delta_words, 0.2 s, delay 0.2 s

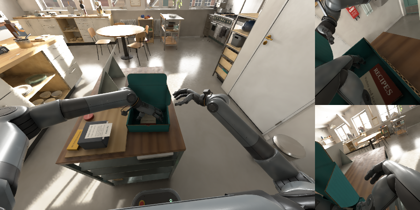R 111 424 450, -88 47 -1, -1 1 100, 56, tips 16 10 124, 27 83 125, 6 84 124, -16 83 121. L -50 534 377, 2 100 -1, -100 2 2, 96, tips 17 29 114, 31 -121 114, 6 -123 115, -20 -122 112. Base. Camera 1412, 0 72 69, 100 0 0

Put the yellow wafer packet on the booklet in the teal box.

R right 0 close 1t500500500i500501500m500500500r500500500 L up 14 near 1t500500500i500501500m500500500r500500500
